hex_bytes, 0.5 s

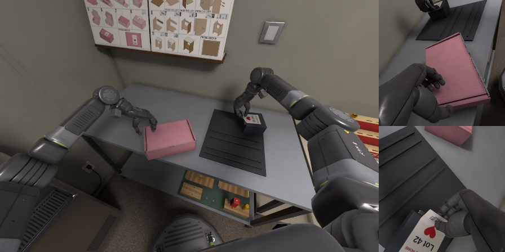R 310 475 529, 43 90 -6, -89 44 12, 1, tips 15 39 125, 21 56 125, 4 54 126, -12 52 122, -28 70 109. L -203 464 398, 1 98 -17, -88 -8 -46, 45, tips 15 -17 124, 21 -77 125, 4 -77 125, -13 -78 121, -28 -80 109. Base. Head -12 44. Camera 1381, 1 73 68, 100 -1 0

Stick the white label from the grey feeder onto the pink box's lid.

807561619800800800FEC8178BE7B07F57AC7DA80A7D67E68007D77F48007F280080080080080080080086D800800800800800800800800800800800800800800800800800800800800
